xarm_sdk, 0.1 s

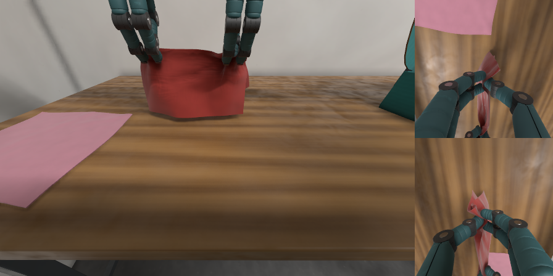R 444 -43 924, 14 1 -99, -99 1 -14, 0, tips 0 -9 146, 12 3 147, -12 4 147. L 447 91 927, 13 0 -99, 99 0 13, 0, tips 0 8 146, 12 -5 147, -12 -5 147. Base. Head 0 35. Camera 185 0 940, 82 0 -57, 0 -100 0
right.set_servo_cartesian([444.1, -43.3, 924.4, -172.2, 0.4, -90.5])
right.set_gripper_position(0)
right.move_thumb(0.0, -9.1, 145.5)
right.move_index(11.5, 2.9, 146.7)
right.move_middle(-11.5, 4.3, 146.7)
left.set_servo_cartesian([446.8, 91.0, 927.3, 172.7, 0.0, 89.8])
left.set_gripper_position(0)
left.move_thumb(0.0, 8.2, 145.9)
left.move_index(11.5, -4.7, 147.0)
left.move_middle(-11.5, -4.6, 146.8)
base.move(0.0, 0.0, 0.0)
head.move(-0.1, 35.0)

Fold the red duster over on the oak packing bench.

right.set_servo_cartesian([446.9, -43.3, 929.4, -173.7, 0.4, -90.5])
right.move_thumb(0.0, 15.7, 131.1)
right.move_index(11.5, -15.4, 136.5)
right.move_middle(-11.5, -14.6, 136.8)
left.set_servo_cartesian([449.4, 91.0, 932.3, 174.7, 0.0, 89.8])
left.move_thumb(0.0, -17.9, 130.5)
left.move_index(11.5, 15.6, 135.9)
left.move_middle(-11.5, 14.5, 136.6)
base.move(0.0, -0.2, 0.0)
